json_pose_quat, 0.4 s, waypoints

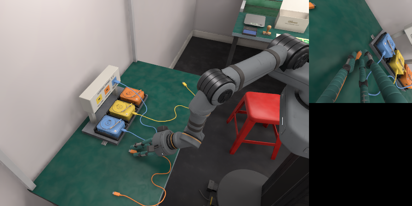R 656 228 30, 78 11 -62, 61 9 79, 27. Camera 373 676 880, 27 -64 -72, -92 -39 -1
{"arm": {"position": [0.656, 0.228, 0.030], "rotation": [0.287, 0.589, 0.678, 0.331], "gripper": 0.027}}

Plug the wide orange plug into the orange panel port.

{"arm": {"position": [0.656, 0.229, 0.021], "rotation": [0.286, 0.586, 0.681, 0.333], "gripper": 0.000}}
